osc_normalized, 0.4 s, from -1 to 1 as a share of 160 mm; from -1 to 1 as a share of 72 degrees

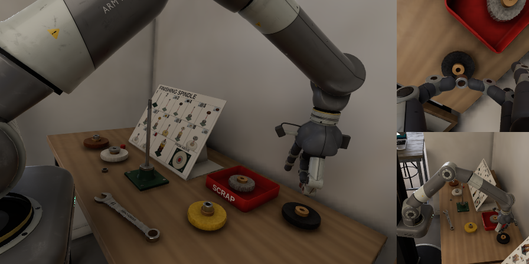R 700 38 101, 4 6 -100, 63 77 7, 20, tips 0 -25 157, 30 100 174, 0 18 159, -30 98 175. Camera 199 -324 374, 42 86 -28, 91 -41 11

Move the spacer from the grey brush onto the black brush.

[0.022, -0.057, -0.062, 0.000, 0.000, -0.004, 0.93, 0.000, 0.000, 0.000, 0.000, 0.000, 0.000, 0.000, 0.000, 0.000, 0.000, -0.011, 0.006]
